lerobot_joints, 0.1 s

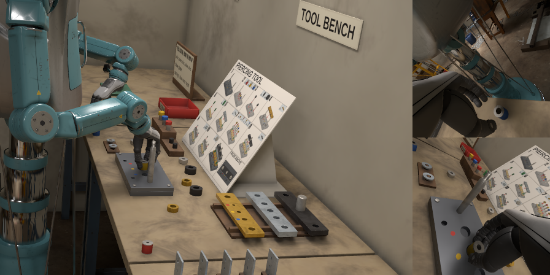R joints 6 20 -36 109 27 -62 -12, 346 -56 866, -2 4 -100, 63 77 2, 16, tips 15 30 124, 24 61 126, 6 60 125. L joints -15 48 -9 116 77 -90 -99, 191 282 884, 0 0 -100, 54 84 0, 36, tips 15 -21 124, 24 -72 125, 7 -72 125. Torso joints 430. Base. Camera 325 -1789 1520, 10 95 -31, 99 -7 12
{"right_j1.pos": 5.6, "right_j2.pos": 19.8, "right_j3.pos": -36.1, "right_j4.pos": 109.0, "right_j5.pos": 27.3, "right_j6.pos": -61.8, "right_j7.pos": -11.8, "right_grip.pos": 17, "right_thumb_x.pos": 14.7, "right_thumb_y.pos": 29.6, "right_thumb_z.pos": 124.4, "right_index_x.pos": 23.9, "right_index_y.pos": 60.9, "right_index_z.pos": 125.5, "right_middle_x.pos": 5.6, "right_middle_y.pos": 60.1, "right_middle_z.pos": 125.3, "left_j1.pos": -15.0, "left_j2.pos": 48.0, "left_j3.pos": -9.1, "left_j4.pos": 116.1, "left_j5.pos": 77.4, "left_j6.pos": -90.1, "left_j7.pos": -99.1, "left_grip.pos": 37, "left_thumb_x.pos": 15.3, "left_thumb_y.pos": -21.3, "left_thumb_z.pos": 124.2, "left_index_x.pos": 23.8, "left_index_y.pos": -72.1, "left_index_z.pos": 125.4, "left_middle_x.pos": 6.5, "left_middle_y.pos": -72.0, "left_middle_z.pos": 125.1, "t1.pos": 430.1, "forward.pos": 0.0, "left.pos": 0.0, "turn_left.pos": 0.0}

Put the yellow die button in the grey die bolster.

{"right_j1.pos": 1.7, "right_j2.pos": 16.5, "right_j3.pos": -34.1, "right_j4.pos": 110.6, "right_j5.pos": 17.9, "right_j6.pos": -62.1, "right_j7.pos": -4.1, "right_grip.pos": 1, "right_thumb_x.pos": 16.4, "right_thumb_y.pos": 42.0, "right_thumb_z.pos": 121.3, "right_index_x.pos": 22.9, "right_index_y.pos": 52.9, "right_index_z.pos": 122.5, "right_middle_x.pos": 6.6, "right_middle_y.pos": 55.1, "right_middle_z.pos": 123.3, "left_j1.pos": -15.0, "left_j2.pos": 48.0, "left_j3.pos": -9.1, "left_j4.pos": 116.1, "left_j5.pos": 77.4, "left_j6.pos": -90.1, "left_j7.pos": -99.1, "left_grip.pos": 38, "left_thumb_x.pos": 15.4, "left_thumb_y.pos": -20.9, "left_thumb_z.pos": 124.4, "left_index_x.pos": 23.9, "left_index_y.pos": -72.3, "left_index_z.pos": 125.4, "left_middle_x.pos": 6.5, "left_middle_y.pos": -72.2, "left_middle_z.pos": 125.1, "t1.pos": 430.0, "forward.pos": -0.1, "left.pos": -0.1, "turn_left.pos": 0.0}
